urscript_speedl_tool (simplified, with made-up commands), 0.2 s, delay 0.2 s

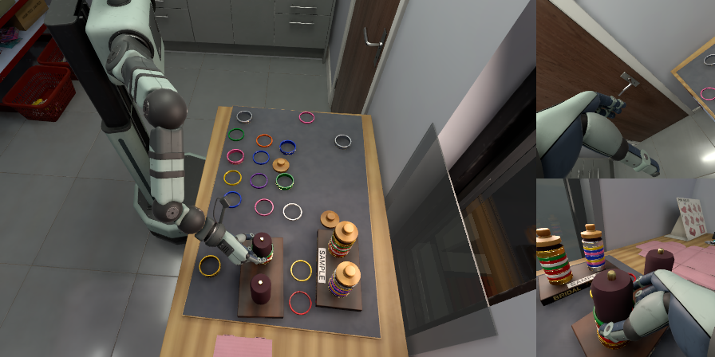R -18 806 316, 70 66 29, 40 -2 -92, 36, tips 14 6 105, 13 72 105, 5 37 53, -8 37 46. L -2 461 1049, 0 100 0, -98 0 -18, 81, tips 13 10 103, 18 -89 104, 3 -89 105, -11 -90 102. Base. Camera 893, 1 83 56, 100 -1 0

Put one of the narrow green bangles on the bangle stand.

right: speedl(in_tool([-0.005, 0.000, 0.006, 0.00, 0.00, 0.00]), a=5)
right: rq_move(137)
right: set_thumb([0.001, -0.018, 0.000])
right: set_index([0.000, 0.023, 0.000])
right: set_middle([0.000, 0.000, 0.000])
right: set_ring([0.000, 0.000, 0.000])
left: speedl(in_tool([0.000, 0.000, 0.000, 0.00, 0.00, 0.00]), a=5)
left: rq_move(0)
left: set_thumb([0.000, 0.000, 0.000])
left: set_index([0.000, 0.000, 0.000])
left: set_middle([0.000, 0.000, 0.000])
left: set_ring([0.000, 0.000, 0.000])
set_base([0.000, 0.000, 0.00])
